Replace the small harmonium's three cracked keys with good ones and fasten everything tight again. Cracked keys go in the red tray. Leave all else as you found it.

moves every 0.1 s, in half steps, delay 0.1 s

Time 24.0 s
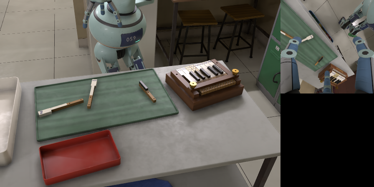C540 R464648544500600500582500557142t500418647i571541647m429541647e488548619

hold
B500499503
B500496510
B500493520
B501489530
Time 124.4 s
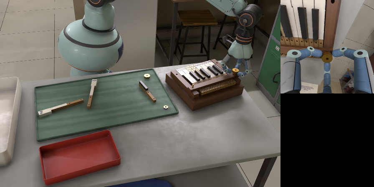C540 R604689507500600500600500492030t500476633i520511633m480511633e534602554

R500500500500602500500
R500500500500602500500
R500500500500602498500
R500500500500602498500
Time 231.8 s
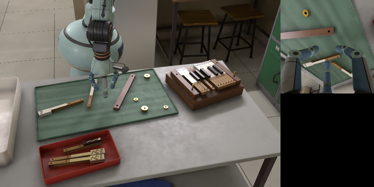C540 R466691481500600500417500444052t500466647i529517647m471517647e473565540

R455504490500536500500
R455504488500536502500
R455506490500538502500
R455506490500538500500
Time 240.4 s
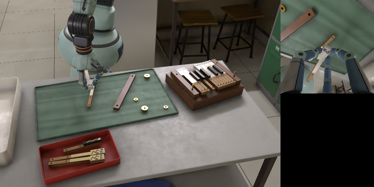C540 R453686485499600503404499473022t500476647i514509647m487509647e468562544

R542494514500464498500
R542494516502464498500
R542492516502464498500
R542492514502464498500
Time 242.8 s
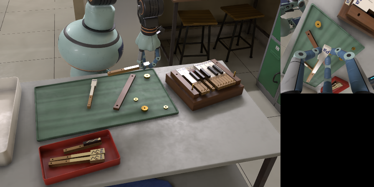C540 R511676505496600506540507409022t500476647i514509647m487509647e490556563

R544494514502464498500
R544494514502462498500
R542494516502462498500
R542492516503464496500
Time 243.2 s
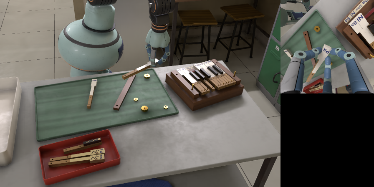C540 R521675508496600506564507424022t500476647i514509647m487509647e493557565

R542492516503464496500
R542494514502464498500
R544494514502462498500
R542494516503462496500
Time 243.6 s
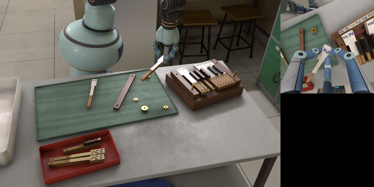C540 R531674512495600507585508448022t500476647i514509647m487509647e497558566

R542492516503464496500
R542492516502464498500
R544492514502462498500
R544494514503462496500
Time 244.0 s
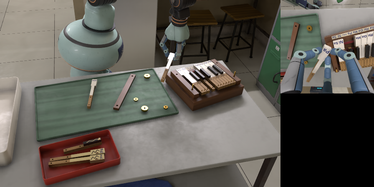C540 R541672516495600507597507475022t500476647i514509647m487509647e501559567

R540494516503464496500
R539494513503464496500
R542494514503464496500
R546494516503464496500
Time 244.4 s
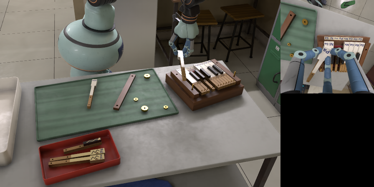C540 R550670519495600508600504503022t500476647i514509647m487509647e504561568

R546500516503464496500
R542508516502464498500
R541514514502464498500
R535520511503466496500
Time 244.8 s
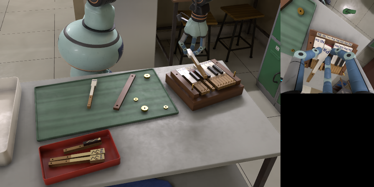C540 R559671522495600508596503527022t500476647i514509647m487509647e508563568

R525530509501478496500
R513532506500492498500
R506522503
hold
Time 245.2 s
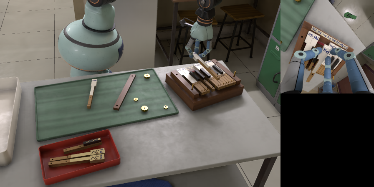C540 R564677524495599509590501543022t500476647i514509647m487509647e512567566

hold
hold
hold
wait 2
R500510498
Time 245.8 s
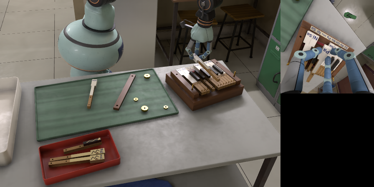C540 R565678524495599509590501543022t500476647i514509647m487509647e513567566

R500520498500502500500
R500522498
R502518498500502500500
R502510500
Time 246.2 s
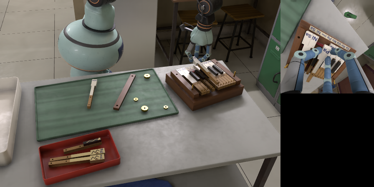C540 R565681524495599509591501542022t500476647i514509647m487509647e514568565

hold
hold
hold
hold
R498508500
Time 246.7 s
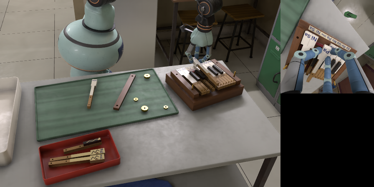C540 R565682524495599509591501542022t500476647i514509647m487509647e514569565

R498516500
R500516500
R500514500
R500508500
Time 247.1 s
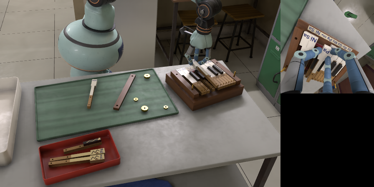C540 R565685524495599509591501542022t500476647i514509647m487509647e515570564

hold
hold
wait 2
R500508502496500499500
R501514504494500497500
